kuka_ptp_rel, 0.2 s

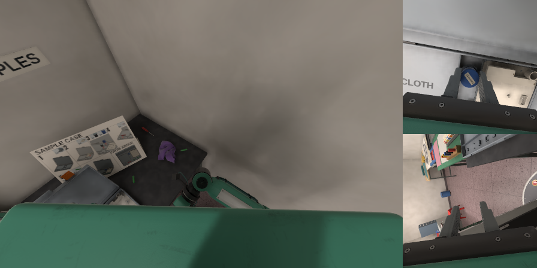R joints 9 12 -60 116 71 -86 18, 166 126 213, -64 58 -50, 46 -23 -86, 36. L joints 16 88 -90 119 16 -41 133, 187 511 43, 8 16 -98, 84 -54 -1, 30. Torso joints 817. Base. Camera 126 3 820, 60 1 -80, 2 -100 0

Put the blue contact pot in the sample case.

L: PTP_REL {A1 -0.86, A2 -1.63, A3 -0.41, A4 0.44, A5 -4.93, A6 -4.15, A7 4.09}
L: GRIP(20.2)
